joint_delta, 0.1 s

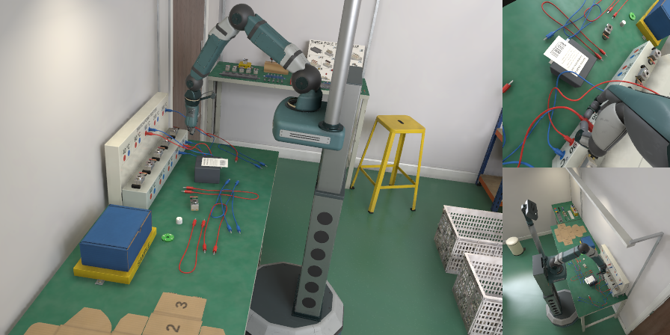R joints 12 50 102 23 -104, 541 -140 972, 9 -62 -78, 2 79 -62, 0, tips 18 35 107, 19 56 107, 7 45 62. Torso joints 830. Base. Camera -49 1718 1824, 15 -87 -47, -97 -21 8

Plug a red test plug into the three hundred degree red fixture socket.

R458587439484507499t502526483i506476477m500500500
